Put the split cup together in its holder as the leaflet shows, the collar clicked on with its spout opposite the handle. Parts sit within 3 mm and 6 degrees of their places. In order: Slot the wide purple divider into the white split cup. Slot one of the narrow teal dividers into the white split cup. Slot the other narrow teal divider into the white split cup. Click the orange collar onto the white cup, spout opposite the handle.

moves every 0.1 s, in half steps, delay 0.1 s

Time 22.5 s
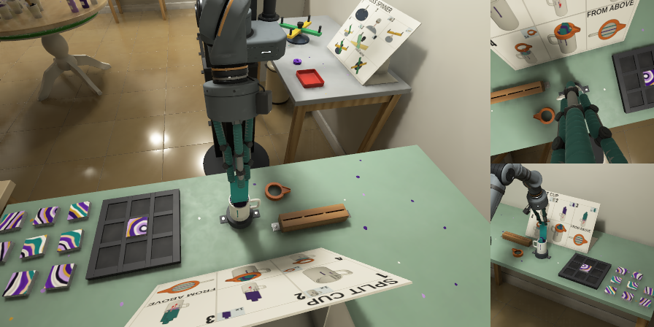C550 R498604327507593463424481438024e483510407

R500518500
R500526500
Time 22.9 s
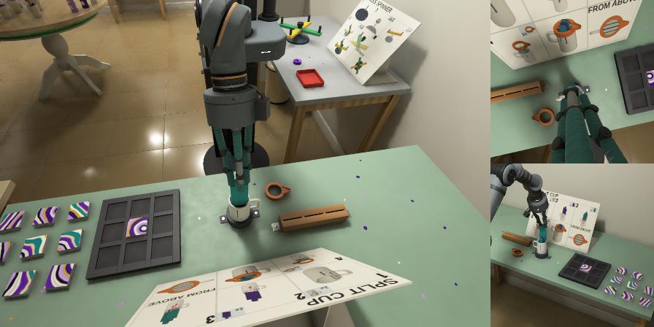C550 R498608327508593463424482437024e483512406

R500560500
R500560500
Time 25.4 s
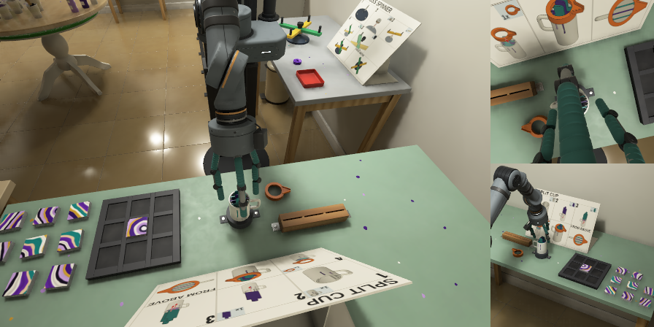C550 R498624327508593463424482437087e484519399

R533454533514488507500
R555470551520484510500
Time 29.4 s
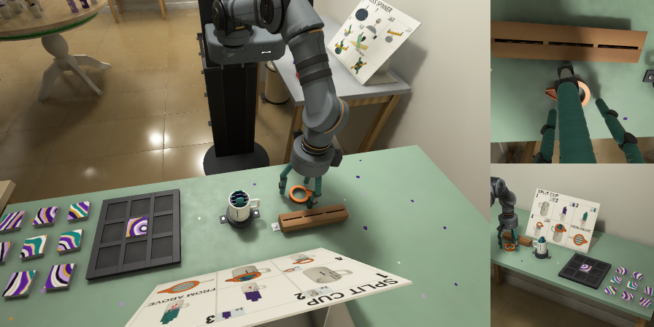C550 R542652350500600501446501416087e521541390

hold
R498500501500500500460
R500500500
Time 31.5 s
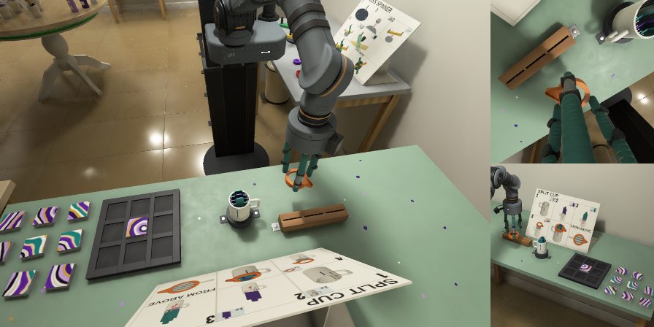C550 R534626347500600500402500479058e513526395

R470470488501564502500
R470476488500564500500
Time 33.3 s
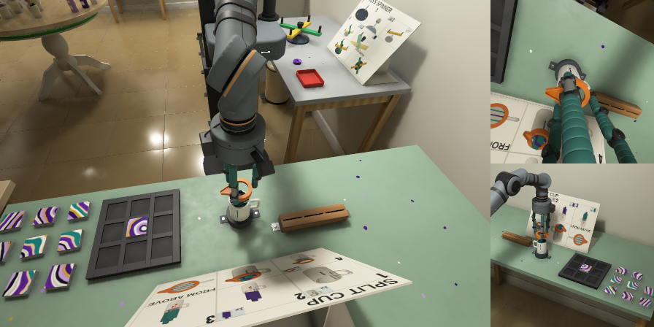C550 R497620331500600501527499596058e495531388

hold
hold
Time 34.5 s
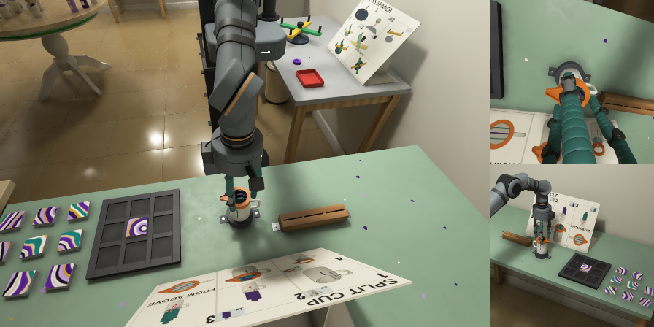C550 R497628331500600500539500592058e495534386

R500502500
hold
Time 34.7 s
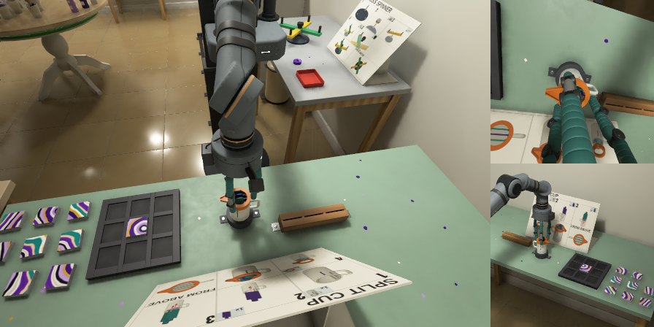C550 R497629331500600500539500592058e495534386

hold
R500508500
R500514500
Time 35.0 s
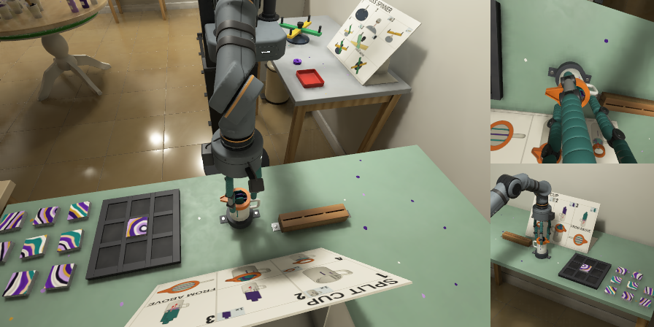C550 R497629331500600500539500592058e495535386

R500520500e491506495
R500526500e493508495
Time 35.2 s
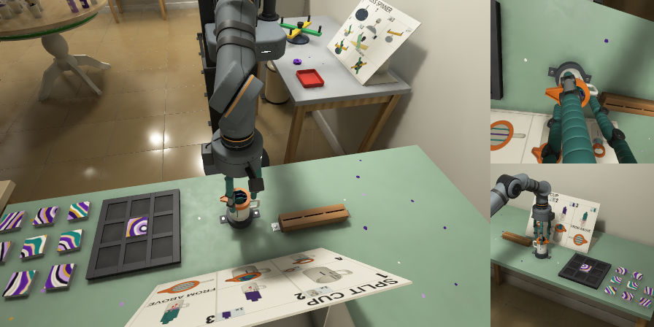C550 R497629331499600500539501592058e495535386

R500528500
R499526498502502499500
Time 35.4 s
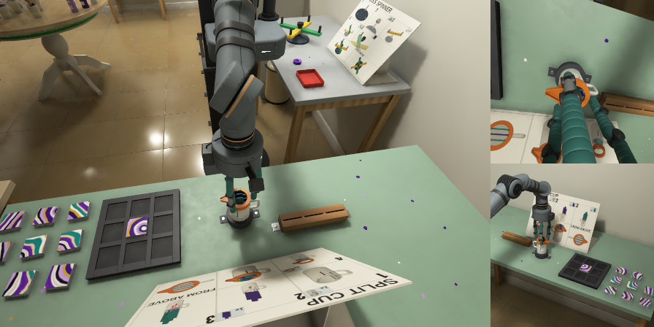C550 R497629331500600499539501592059e495535386

hold
hold
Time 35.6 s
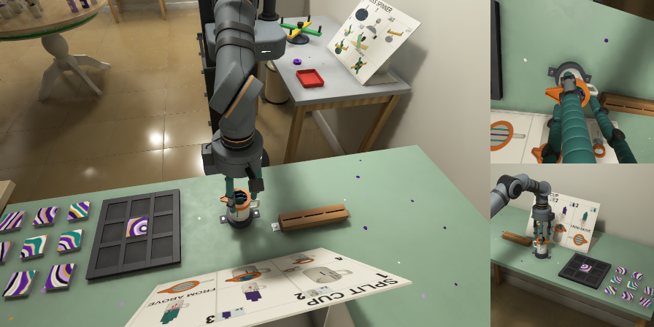C550 R497629331500600500539500592059e494535386

R500516500
R500508500
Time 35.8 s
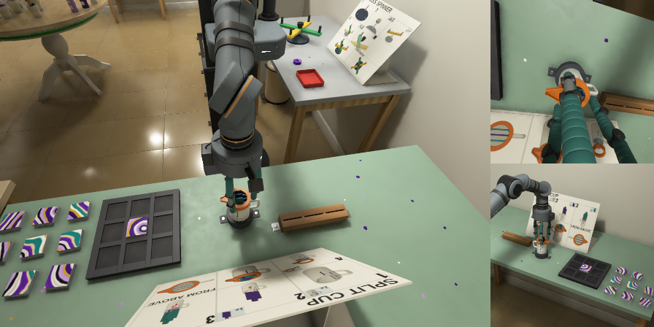C550 R497629331500600500539500592059e494535386

R500498500
R500490500
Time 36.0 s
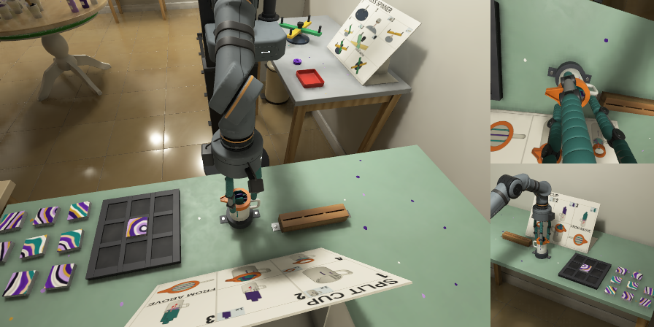C550 R497629331500600500539500592058e494535386

R500490500
R500494500
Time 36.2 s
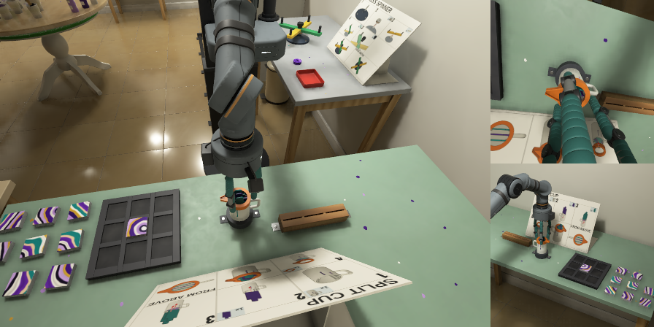C550 R497628331500600500540500592058e494534386

hold
hold
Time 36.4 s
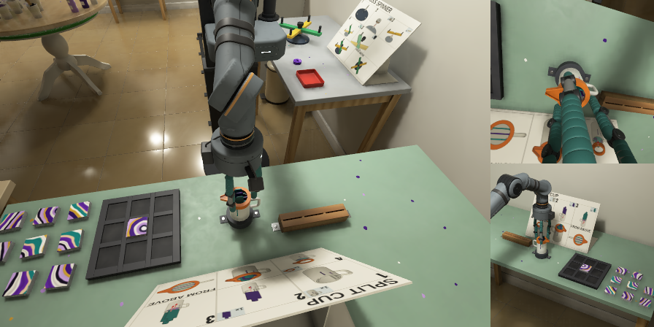C550 R497628331500600500540500592058e494534386

hold
R500506500
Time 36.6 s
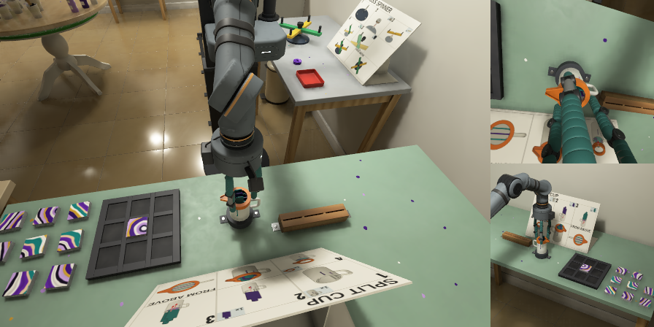C550 R497628331500600500540500592058e494534386

R500510500
R500508500
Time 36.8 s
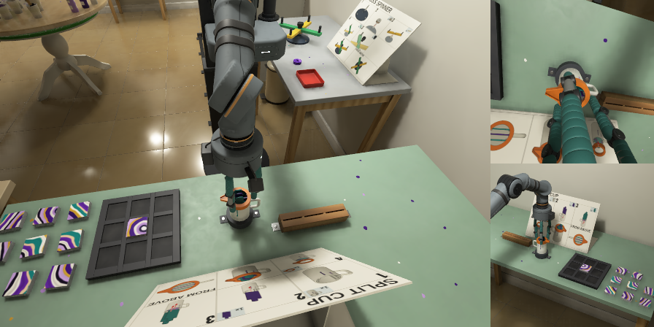C550 R497629331500600500540500592058e494534386

hold
hold
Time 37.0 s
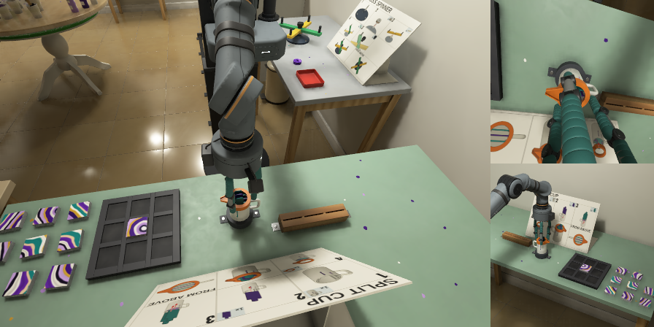C550 R497629331500600500540500592058e494534386

R500502500500500500529
hold
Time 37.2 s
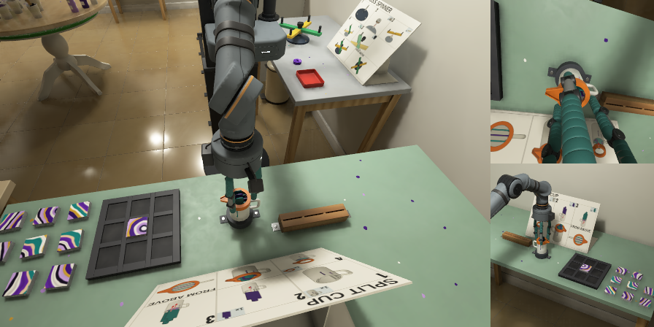C550 R497629331500600500540500592059e495534386

hold
hold
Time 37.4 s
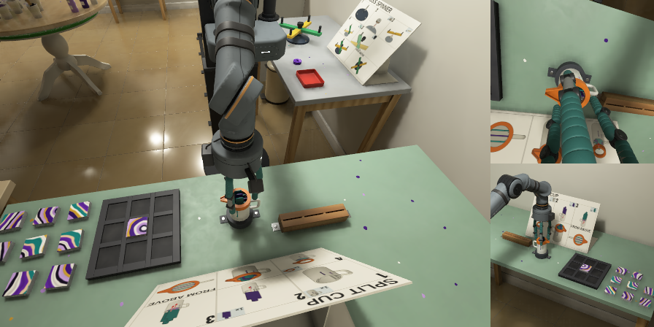C550 R497630331500600500540500592068e495534386

hold
hold
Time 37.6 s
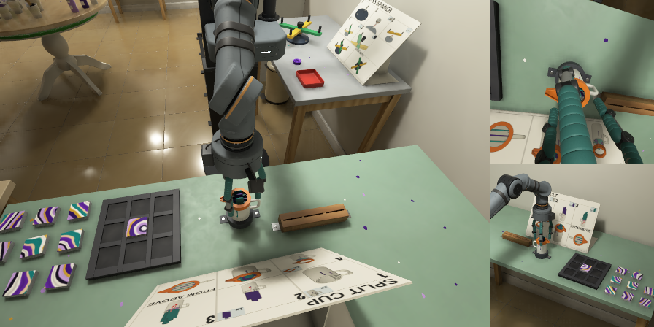C550 R497630331500600500540500592085e495534386

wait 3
R500498500
R500484500
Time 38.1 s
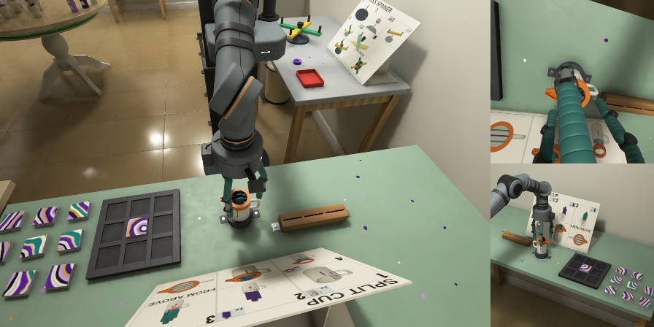C550 R497630331500600500540500592088e494534386

R500460500
R500442504491500500500
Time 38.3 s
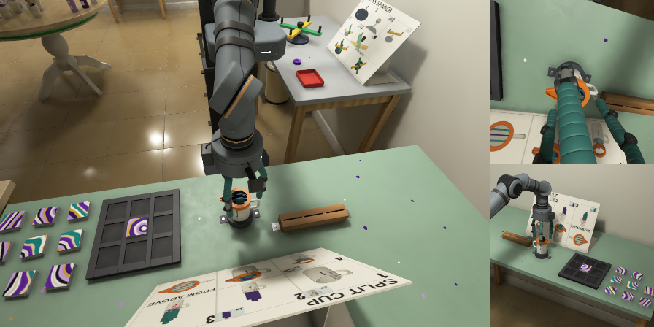C550 R497627331500600500540500592088e494532387

R500436513479500499500
R500438522471500500500
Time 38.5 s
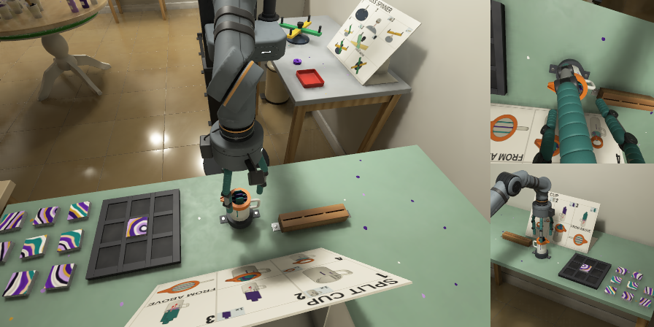C550 R497620331500600495539505592088e494523393

R499442525467500500500
R500454522471500500500
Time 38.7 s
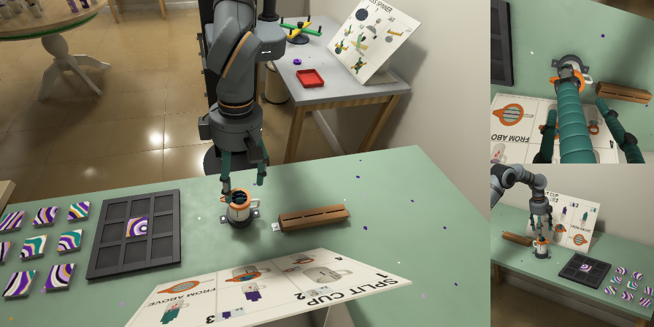C550 R497615333500599486539513591088e495517398

R500466518478500500500
R501480511487500500500
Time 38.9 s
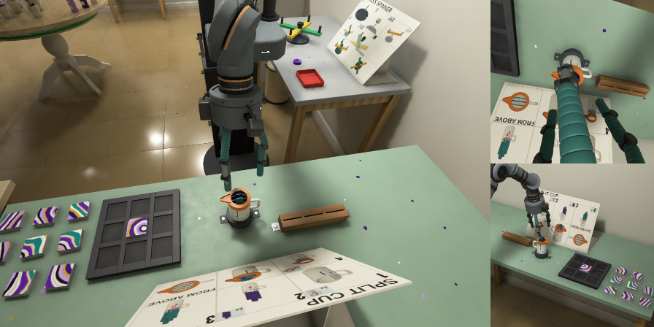C550 R497610336501596474539524589088e495509406

R500492504
hold
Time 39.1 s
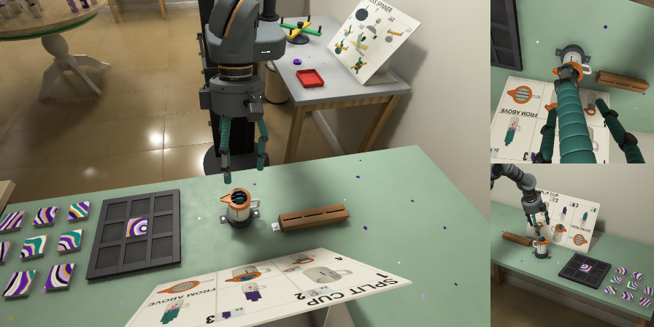C550 R497607337501595467540529587088e495506411

hold
hold
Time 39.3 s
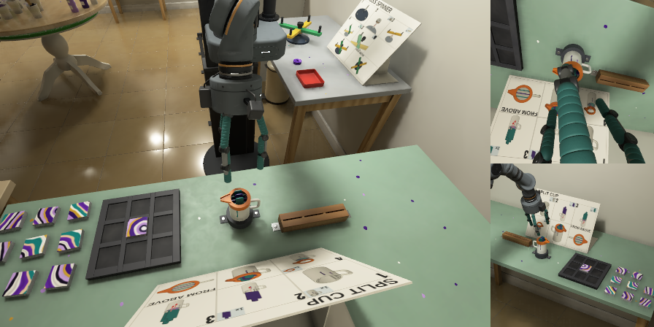C550 R497607337501595468540529587088e495506411

hold
hold
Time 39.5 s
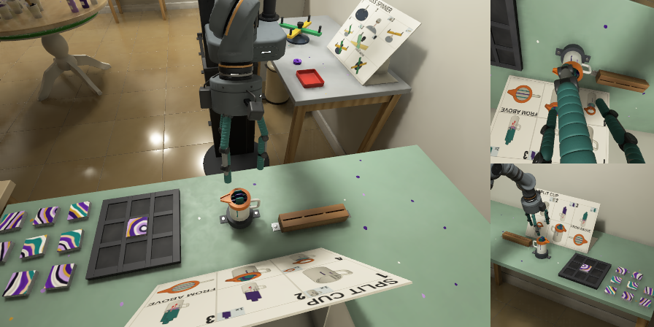C550 R497607337501595468540529587088e495506411

hold
hold
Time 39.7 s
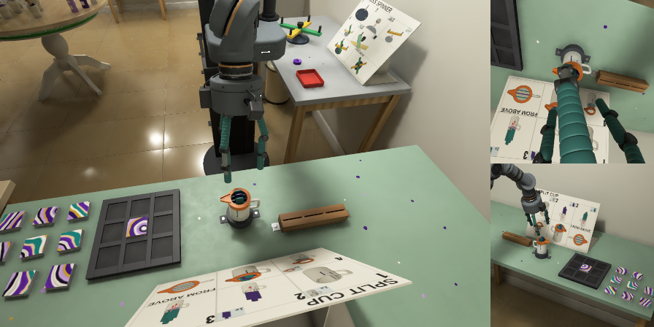C550 R497607337501595468539529587088e495506411

hold
hold
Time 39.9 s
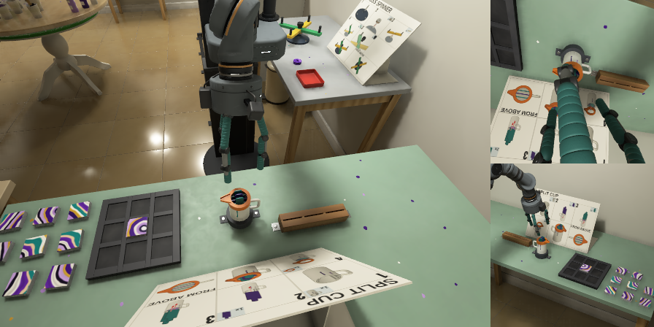C550 R497607337501595468539529587088e495506411

hold
hold
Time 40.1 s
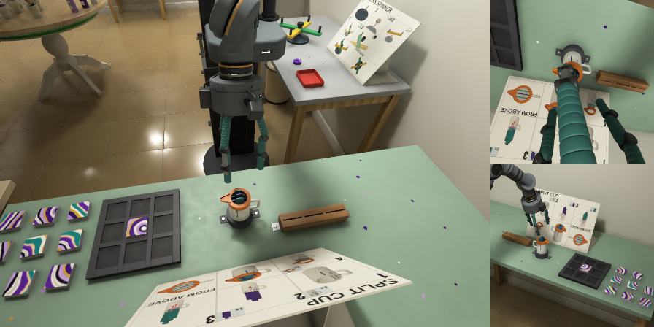C550 R497607337501595468539529587088e495506411

done
